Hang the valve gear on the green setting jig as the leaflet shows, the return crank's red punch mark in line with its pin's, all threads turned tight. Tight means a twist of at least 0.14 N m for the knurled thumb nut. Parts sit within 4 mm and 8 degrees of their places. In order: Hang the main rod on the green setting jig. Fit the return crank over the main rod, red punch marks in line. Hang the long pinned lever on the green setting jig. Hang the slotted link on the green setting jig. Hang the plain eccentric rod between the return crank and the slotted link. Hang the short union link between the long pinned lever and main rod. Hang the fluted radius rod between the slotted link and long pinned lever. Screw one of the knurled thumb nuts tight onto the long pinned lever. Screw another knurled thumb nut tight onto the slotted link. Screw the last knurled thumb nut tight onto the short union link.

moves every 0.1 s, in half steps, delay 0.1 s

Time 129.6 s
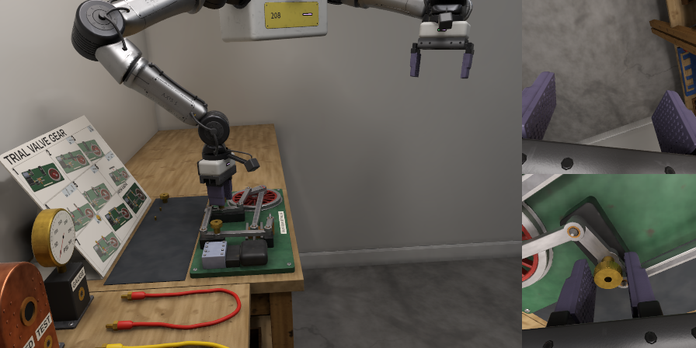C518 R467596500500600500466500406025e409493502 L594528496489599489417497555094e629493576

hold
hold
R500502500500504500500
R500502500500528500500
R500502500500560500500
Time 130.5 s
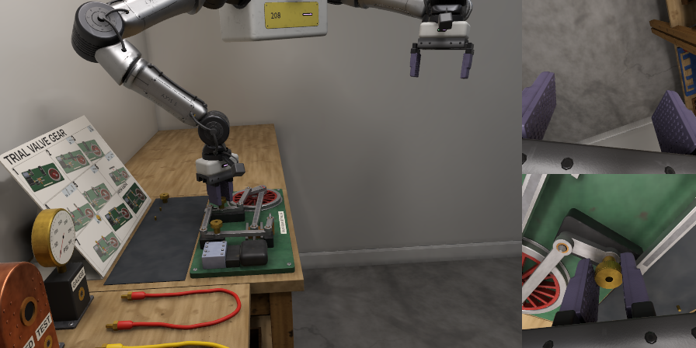C518 R467596500500600500414500449025e407494503 L594528496489599489417497555094e629493576

R500502500500628500500
R501502501501628499500
R501502501501628499500
R501502501500628500500
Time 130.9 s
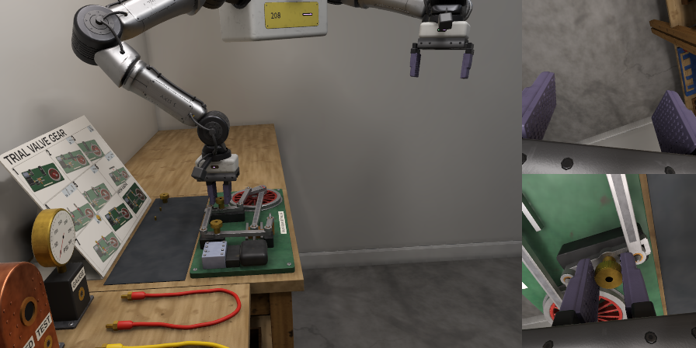C518 R467596500500600500407500536025e406495505 L594528496489599489417497555094e629493576

R501502501500626500500
R501502501501626499500e497506506
R503502500500626497500
R503502500499626499500
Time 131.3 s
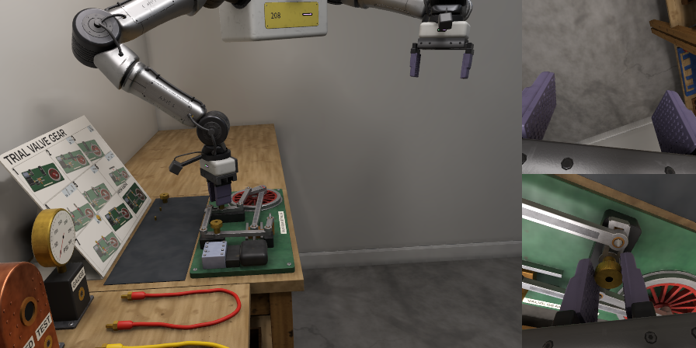C518 R467596500500600500470500595025e405497507 L594528496489599489417497555094e629493576

R503502500500626500500
R503502500500628500500
R503502500499628499500
R501502499500626497500
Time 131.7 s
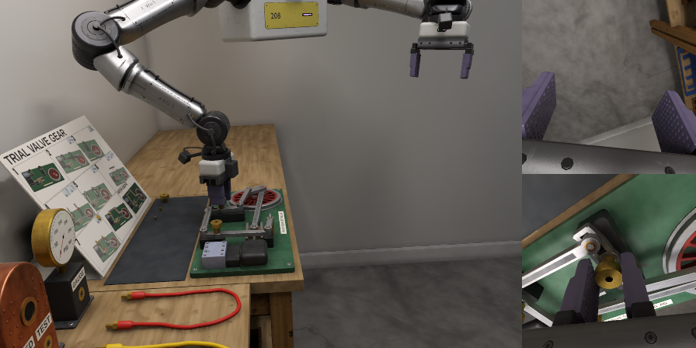C518 R467596500500600499555500583025e404499509 L594528496489599489417497555094e629493576

R501502499500626497500
R501502499500626500500e497508509
R501502499500626500500
R501502499500624500500
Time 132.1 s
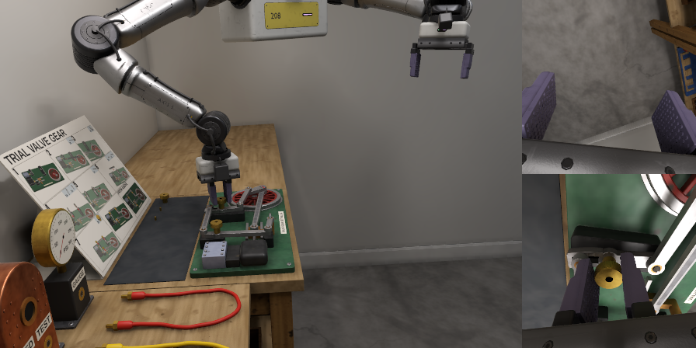C518 R467596500500600499600500509025e403500511 L594528496489599489417497555094e629493576

R501502499500606500500
R500502497499584499500
R500502500499550499500
hold
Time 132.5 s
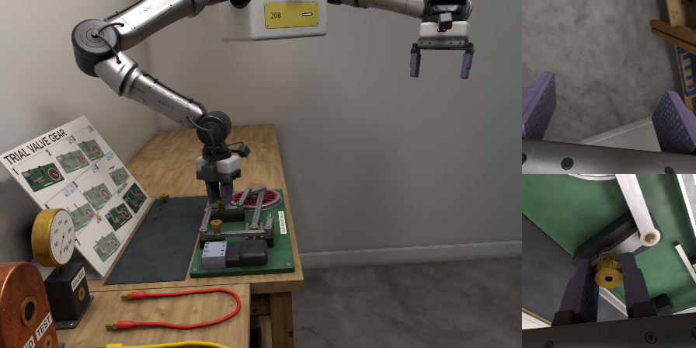C518 R467596500500600499583500445026e402502514 L594528496489599489417497555094e629493576

hold
R500502500501502499500
hold
hold
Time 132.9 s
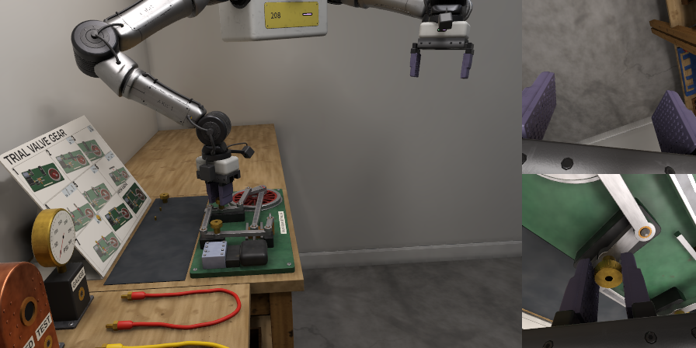C518 R467596500500600499581499442025e402502514 L594528496489599489417497555094e629493576

R500502500500522500500
R500502500500540500500
R501500501500532500500
R501500501500514500500
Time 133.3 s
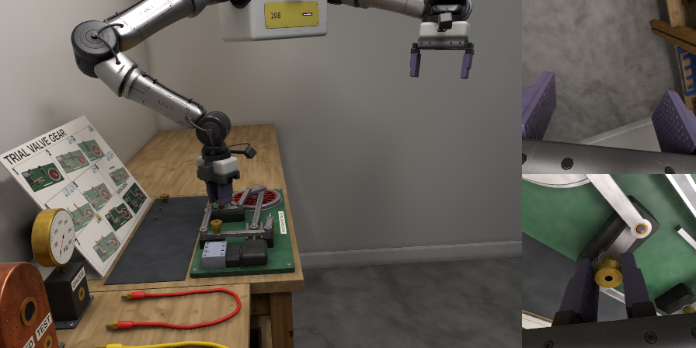C518 R467596500500600499570499429025e402503514 L594528496489599489417497555094e629493576

hold
hold
R500500500500522500500
R500500500500540500500
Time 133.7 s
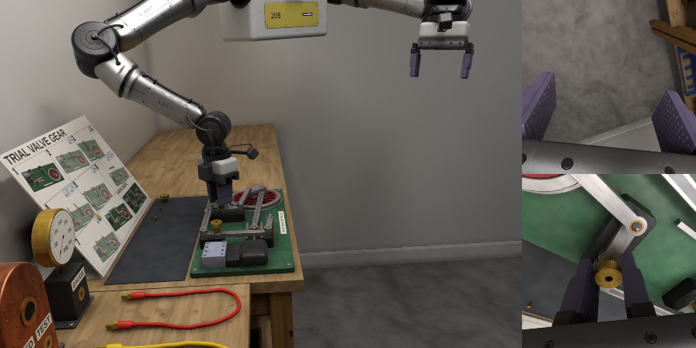C518 R467596500500600499568500427025e401503515 L594528496489599489417497555094e629493576

R500500500500534500500
hold
hold
hold
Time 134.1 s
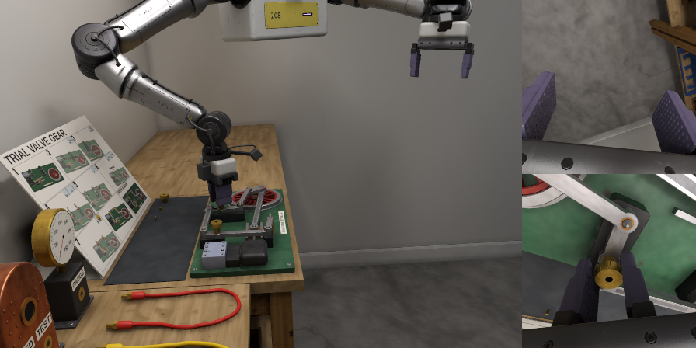C518 R467596500500600499554500416025e401504515 L594528496489599489417497555094e629493576

R500500500500502500511
hold
hold
hold
hold
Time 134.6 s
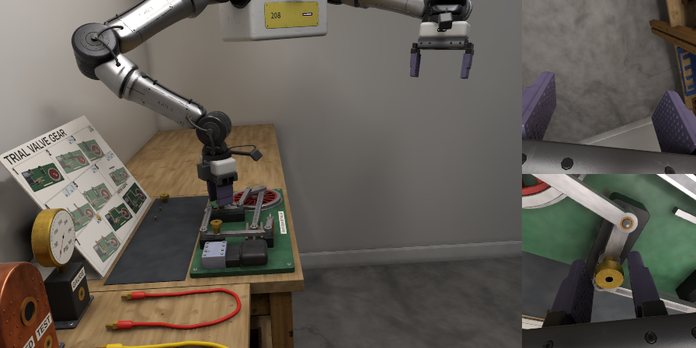C518 R467596500500600499554500416036e401504515 L594528496489599489417497555094e629493576

hold
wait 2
R499482501500498500500
R496466504500490500500
R487470510500470500500
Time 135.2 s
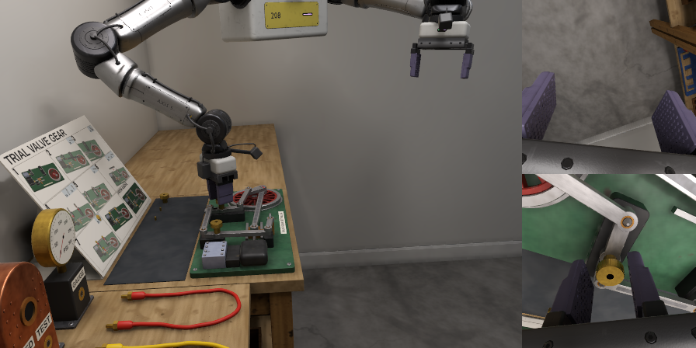C518 R467593500500600499556499417036e400501515 L594528496489599489417497555094e629493576

R479488519500450500500
R471500530500428500500
R463500534500414500503
R464500537500406500500
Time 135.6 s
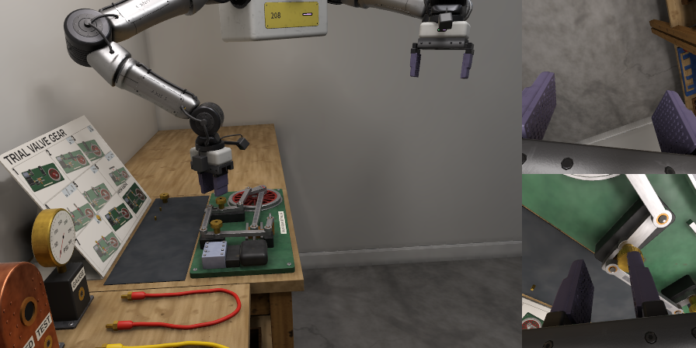C518 R461591506500600499587500451036e398494514 L594528496489599489417497555094e629493576

R464500537500406500500
R464500537500406500500
R462500536500406500500
R462500536500406500500
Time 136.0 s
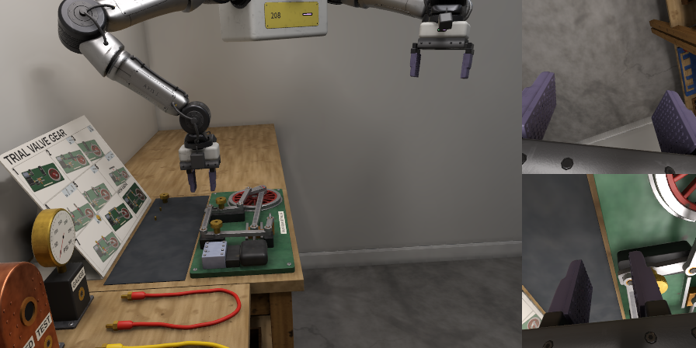C518 R453591513501600499599499516039e395487514 L594528496489599489417497555094e629493576

R464500537501406501500
R464500537501406501500
R462500536500406500500
R461500537500406500500
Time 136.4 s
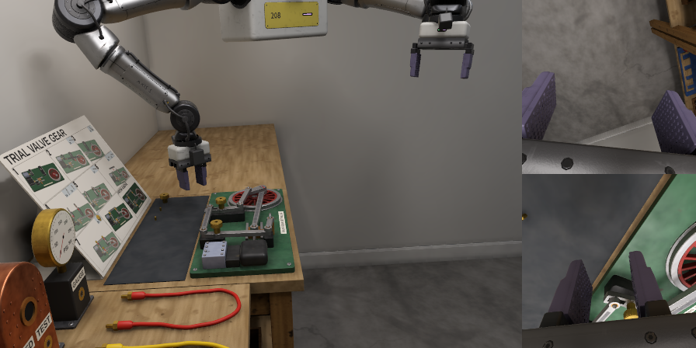C518 R446591520501600500567500574039e394482514 L594528496489599489417497555094e629493576

R464500537500406500503
R464500537500406500500
R462500536500406500500
R462500536500406500500
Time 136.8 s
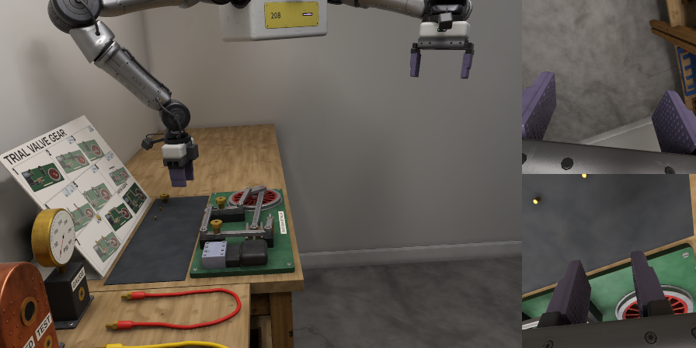C518 R438591528500600500507500600042e393478514 L594528496489599489417497555094e629493576

R464500537500406500500
R464500537499406501500
R462500536500406500500
R464500537500408500500
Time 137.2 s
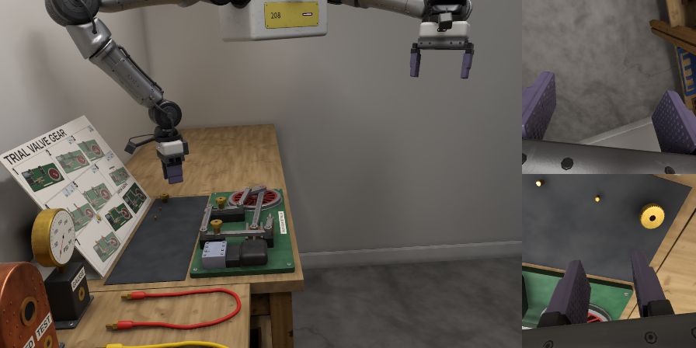C518 R430591535500600500443500582042e392476514 L594528496489599489417497555094e629493576

R465500533500414500500
R472500528500428500500
R476504521500442500500
R482518519500456500500
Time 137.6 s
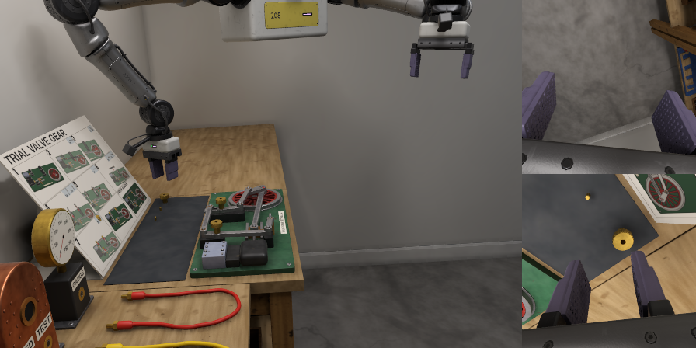C518 R424591541500600500409500542042e392475515 L594528496489599489417497555094e629493576

R486532514500466500500
R494538509500480500500
R497534503500490500500
R500524500
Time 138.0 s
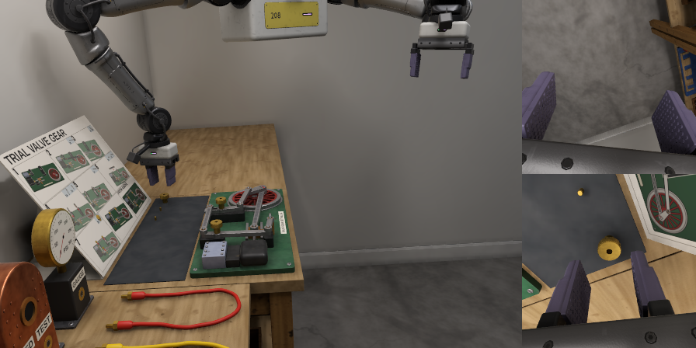C518 R422598543500600500403500526042e391481517 L594528496489599489417497555094e629493576

R500512500
R500504500
hold
hold
hold
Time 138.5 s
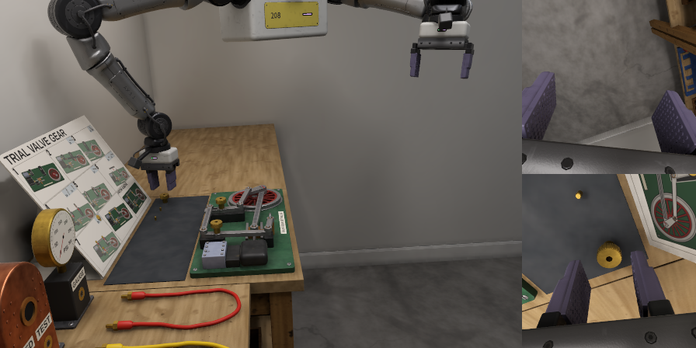C518 R422600543500600500403500526042e391482518 L594528496489599489417497555094e629493576

R500514500
R499530499500502500500
R501536499
R501528499
R500514500
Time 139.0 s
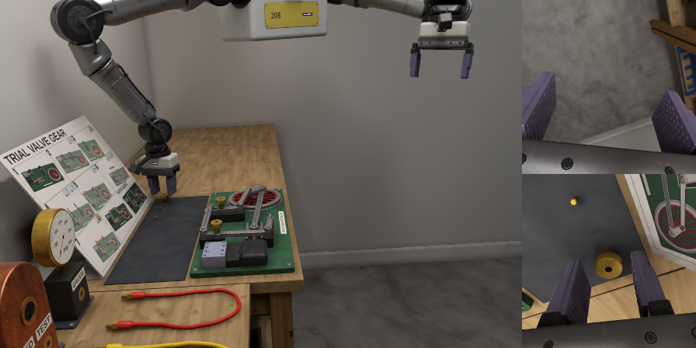C518 R422605543500600500404500527042e392488519 L594528496489599489417497555094e629493576

hold
R500500500
R500500500500500500460
R500500500500500500460
R500500500500500500460
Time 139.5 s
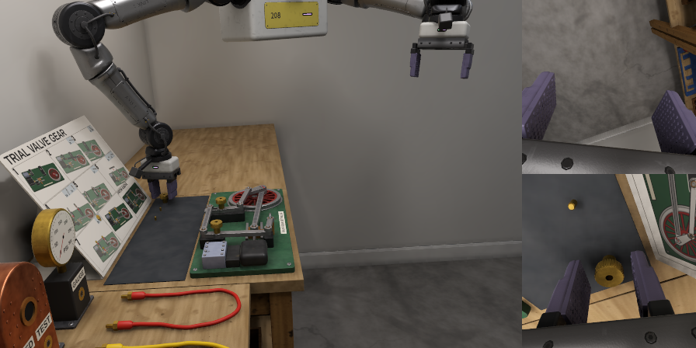C518 R422606543500600500404500527042e392488519 L594528496489599489417497555094e629493576

hold
hold
R500500500500500500466
hold
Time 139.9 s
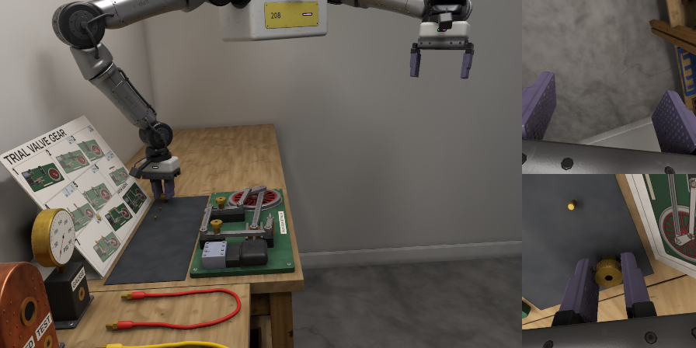C518 R422607543500600500404500527025e392488519 L594528496489599489417497555094e629493576

hold
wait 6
R500476500
R503450497
R513418484499494501500
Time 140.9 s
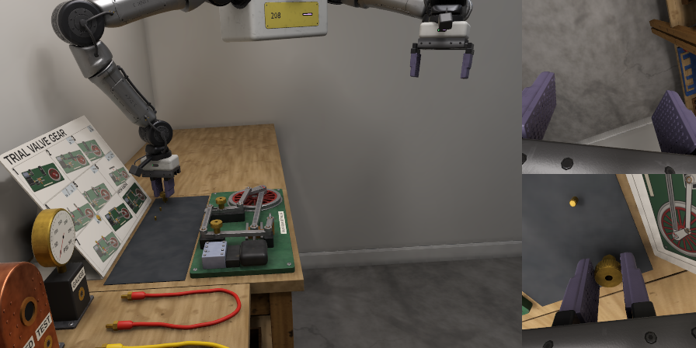C518 R422602543500600500404500526025e391484518 L594528496489599489417497555094e629493576

R528406472500486500500
R553424449500474500500
R577458430500462500500
R597484416500456500500
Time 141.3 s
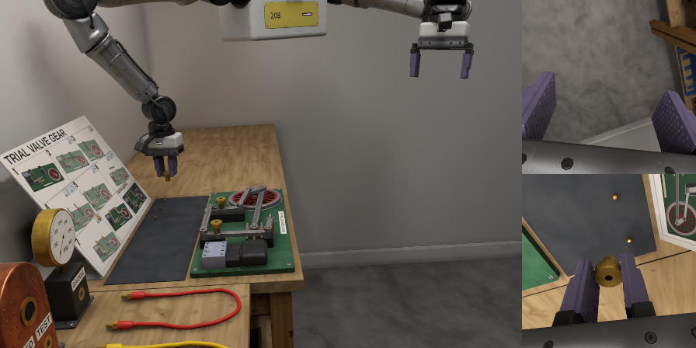C518 R432587533499600500400499510025e393472514 L594528496489599489417497555094e629493576

R601496409500452500500
R603500404500450500500
R603500407500450500500
R603500407500452500500e532570481
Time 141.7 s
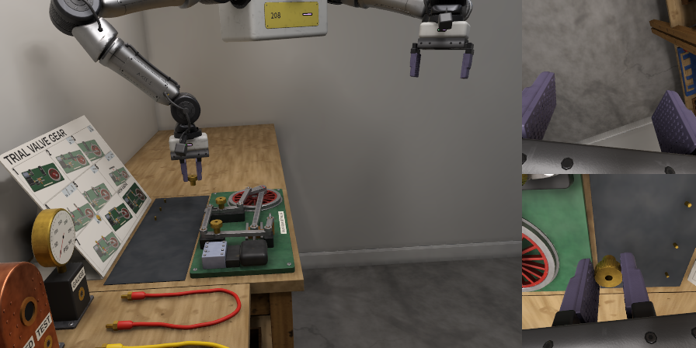C518 R453586515499600500403499476025e395483512 L594528496489599489417497555094e629493576

R603500407499452499500e542570474
R603500404499450499500
R600500407500450500500
R600500407500452500500
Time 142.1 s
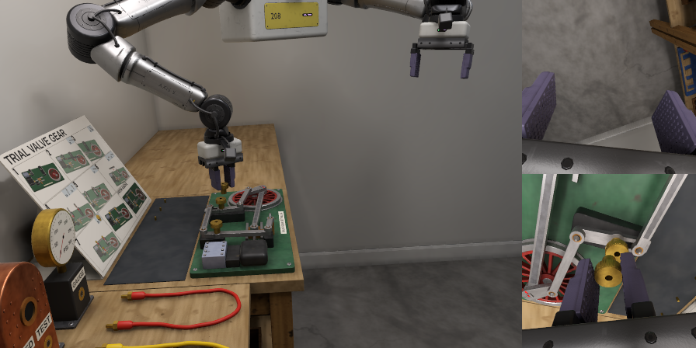C518 R474586496500600500417500444025e406497507 L594528496489599489417497555094e629493576

R600500410500454500500
R587498420500458500500
R573500434499464499500
R548504454499476499500
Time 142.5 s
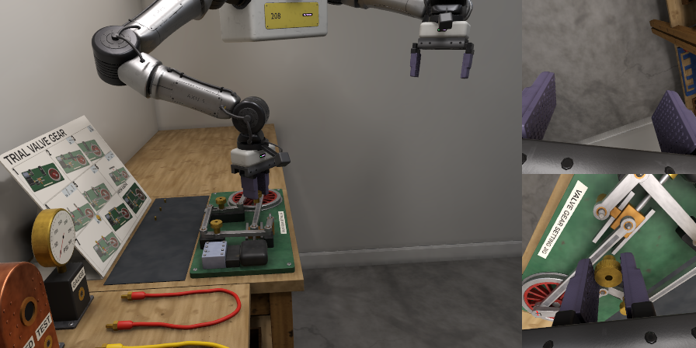C518 R492586480500600500437500423025e420508500 L594528496489599489417497555094e629493576

R528508474499486501500
R511508489499494501500
R504506496
hold
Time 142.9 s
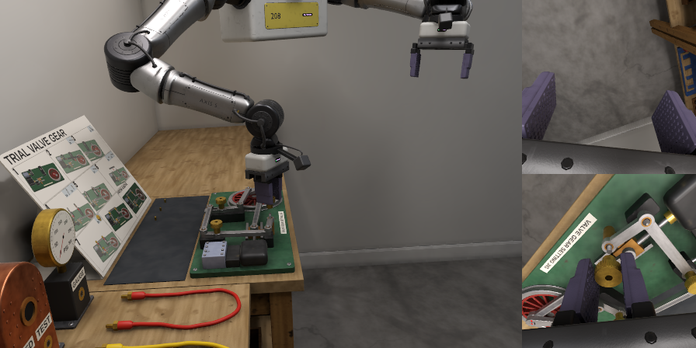C518 R496588476499600500442499419025e425510499 L594528496489599489417497555094e629493576

hold
hold
R499508501
R497518500
R499520501501500499500
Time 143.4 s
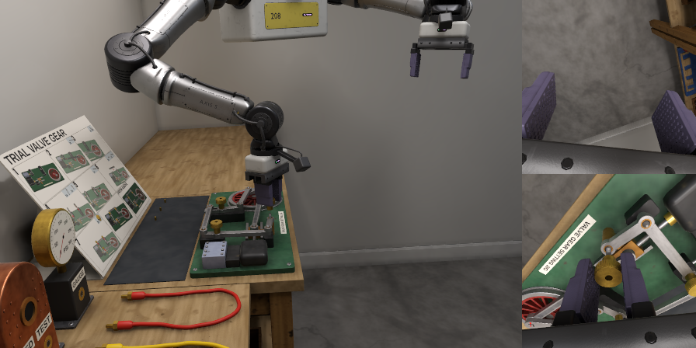C518 R496590476500600499442499419025e425511499 L594528496489599489417497555094e629493576

R499516501
R500512500
R500510500
R500506500
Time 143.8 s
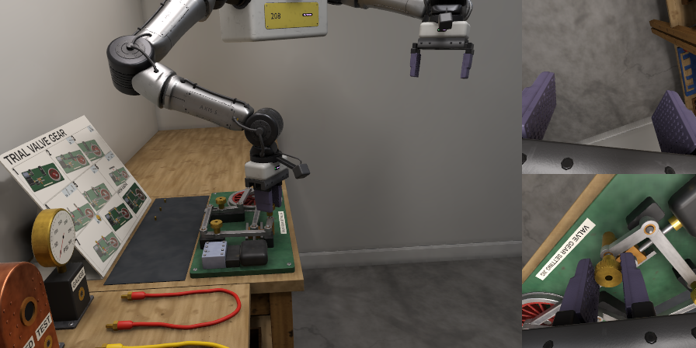C518 R496592476500600500442500419025e426512499 L594528496489599489417497555094e629493576

hold
hold
R499502501500534500500
R499502501500570500500
R499502501500600500500
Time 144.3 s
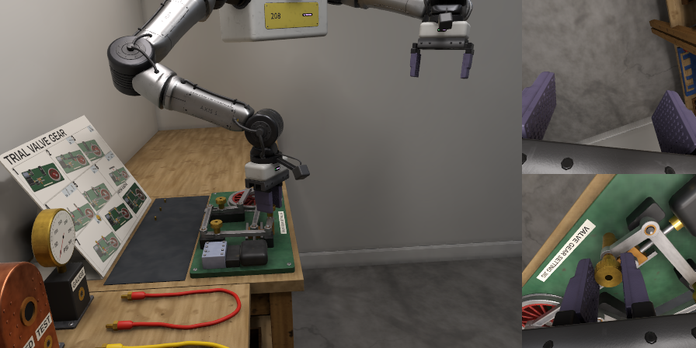C518 R496592476500600500430500428025e425513500 L594528496489599489417497555094e629493576

R500502500500618500500
R500502500500626500500
R500502500501628499500
R500502500501626499500
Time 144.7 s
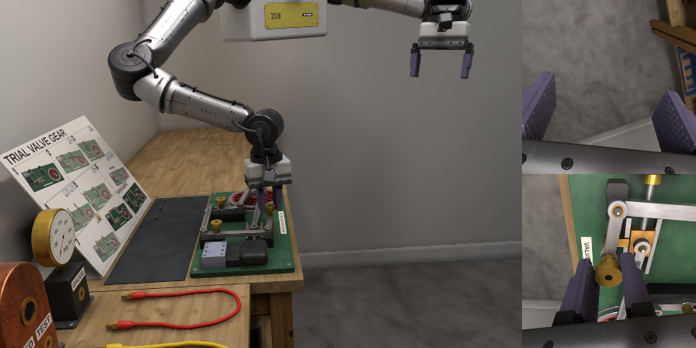C518 R496592476500600500400500502025e425517504 L594528496489599489417497555094e629493576

R500502500501626499500
R500502500501628499500
R500502500501628499500
R500502500501626499500
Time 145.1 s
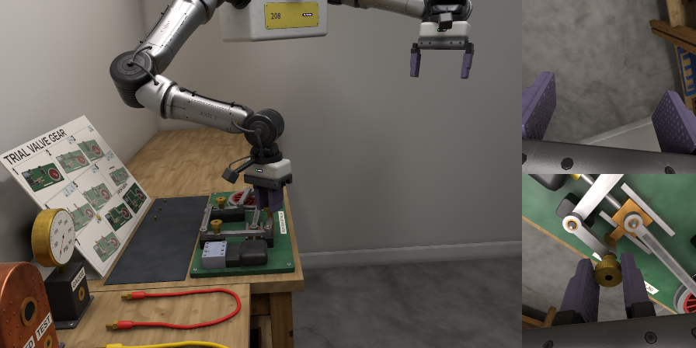C518 R496593476501600500439501579025e425522508 L594528496489599489417497555094e629493576

R500502500501626499500
R499502499501626499500e507538535
R499502499501626499500
R499502499501626499500
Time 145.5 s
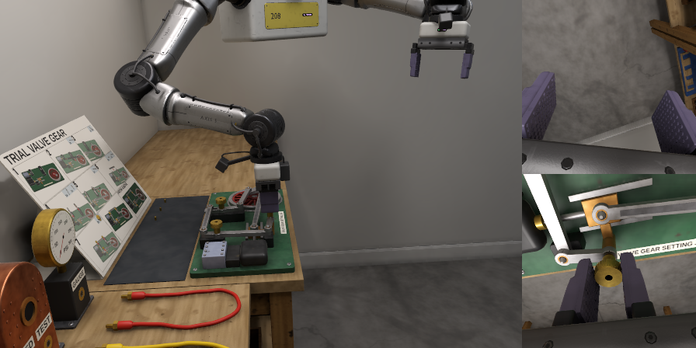C518 R496593476501600499523501597025e426529515 L594528496489599489417497555094e629493576

R499502499501626499500
R499502499501628499500
R499502499501628499500
R499502499501626499500
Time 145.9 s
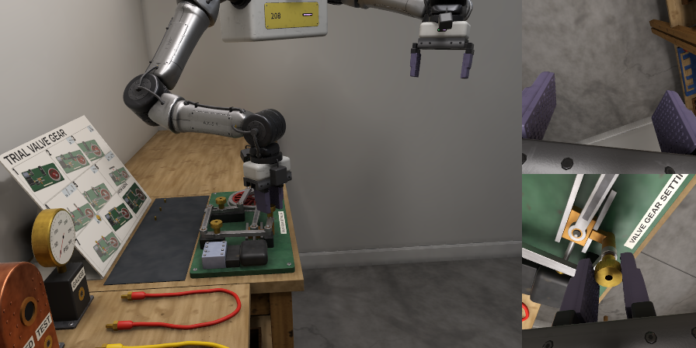C518 R496593476501600498590500543025e429537523 L594528496489599489417497555094e629493576

R499500499501626499500
R497500500501626499500
R497500500501628499500
R497500500500626497500
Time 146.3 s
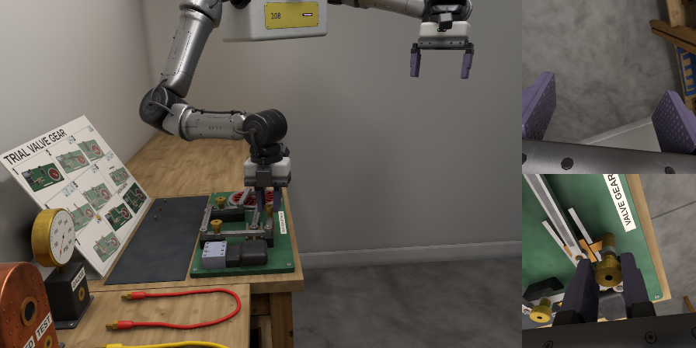C518 R496593476500600499590500457025e437546533 L594528496489599489417497555094e629493576

R497500500500626497500
R497500500501626499500
R497500500501624499500
R497500500500610500500e563524539
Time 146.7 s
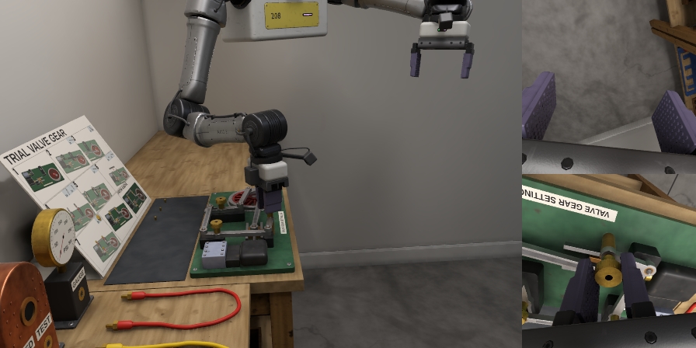C518 R496593476500600499522499402025e450554544 L594528496489599489417497555094e629493576

R497500500500590500510
R497500500500554500507
hold
hold
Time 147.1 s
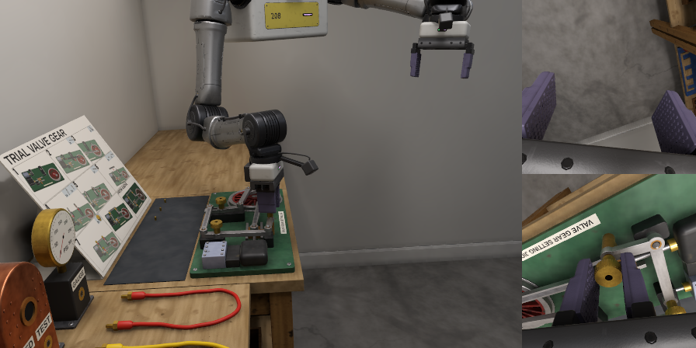C518 R496593476500600499469499405026e458556548 L594528496489599489417497555094e629493576

hold
R503500500
R503500500500496500500
R501500499500476500500
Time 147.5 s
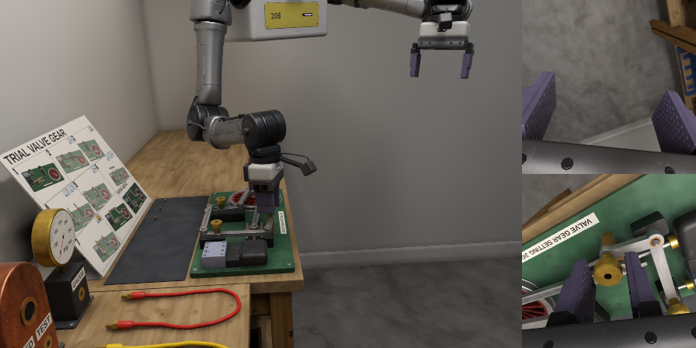C518 R496593476500600499470499405032e457556548 L594528496489599489417497555094e629493576

R501500499500450500500
R500500500500418500500
R500500500500392500500e430474457
R500500500500378500500
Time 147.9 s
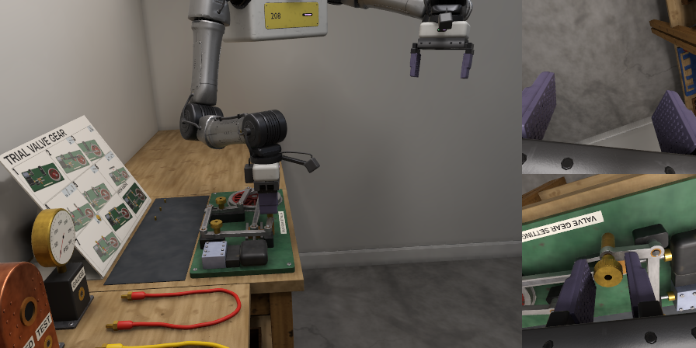C518 R496593476500600499512499401032e448553542 L594528496489599489417497555094e629493576

R499500499500374500500
R503500500500372500500
R500498500499374499500
R500498500499376499500
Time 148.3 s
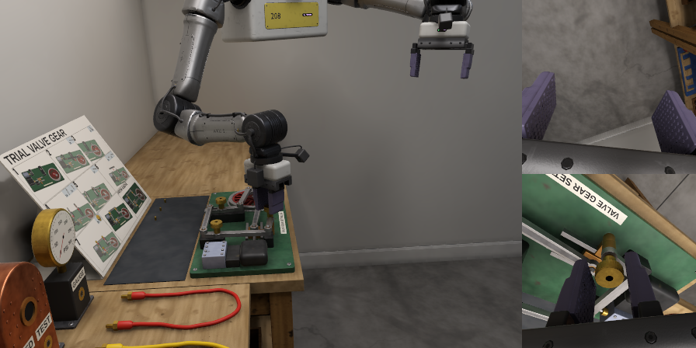C518 R496593476500600499585500448032e436545532 L594528496489599489417497555094e629493576

R500500500500376500500
R501500499500374500500
R500500500500374500500
R500500500500374500500
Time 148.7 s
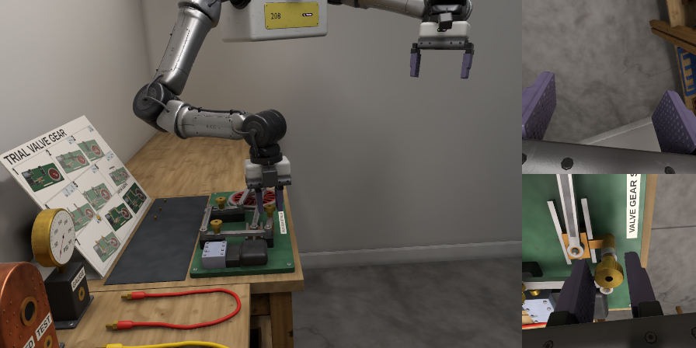C518 R496593476501600499594499533032e429536522 L594528496489599489417497555094e629493576

R500500500500374500500
R500498500500376500500
R500498500499374499500
R500500500499374499500
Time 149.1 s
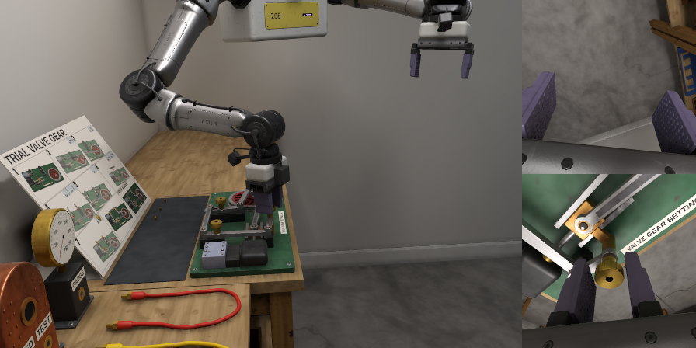C518 R496593476501600500534500594032e425528514 L594528496489599489417497555094e629493576

R500500500499374501500
R500500500499374501500
R500500500500374500500
R499500499500374500500
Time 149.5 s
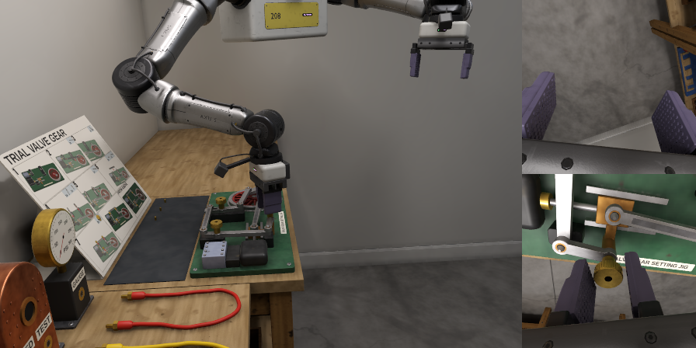C518 R496593476501600500447501585032e425521507 L594528496489599489417497555094e629493576

R500500500500380500500
R500498500500400500500
R500500500500428500469
R500500500499462499500
